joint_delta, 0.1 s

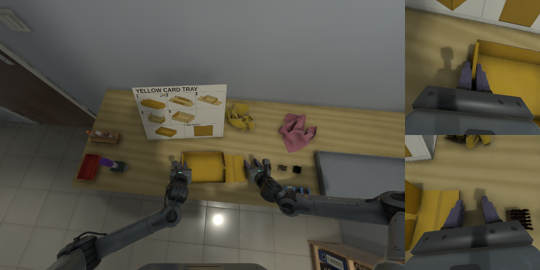R joints 43 56 -118 106 36 -41 -109, 387 -252 799, 70 12 -71, 18 -98 1, 43. L joints -1 26 -67 102 52 -50 -158, 374 97 806, 68 1 -73, 1 -100 0, 12. Torso joints 522. Base. Head 0 69. Camera 217 -1 1629, 36 0 -93, 0 -100 0

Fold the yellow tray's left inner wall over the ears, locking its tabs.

R502499501514499492494501 L497498488484514531500497 T499 B500500500
